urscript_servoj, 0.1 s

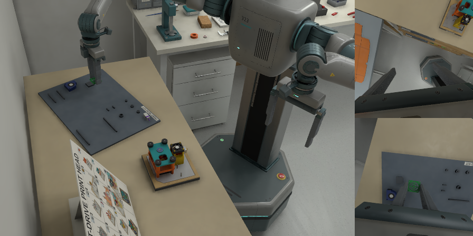R joints 107 69 -115 102 -86 79 42, 554 -487 79, 0 0 -100, 19 98 0, 39. L joints 109 66 -87 124 108 -102 61, 454 345 251, 0 0 -100, 0 -100 0, 128. Torso joints 645. Base. Camera 1342 647 1043, -58 -49 -66, -67 74 4
servoj([1.8614, 1.2002, -2.0093, 1.7727, -1.5086, 1.3854, 0.7349]) # right
rq_move(177) # right
servoj([1.9097, 1.1456, -1.5217, 2.1698, 1.8926, -1.7843, 1.0634]) # left
rq_move(0) # left
set_torso([0.645])
set_base([0.000, 0.000, 0.0000])

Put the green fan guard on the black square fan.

servoj([1.8978, 1.0709, -1.9719, 1.8472, -1.4467, 1.4231, 0.9788]) # right
rq_move(189) # right
servoj([1.9086, 1.1459, -1.5223, 2.1700, 1.8914, -1.7829, 1.0633]) # left
set_base([0.000, 0.000, -0.0003])
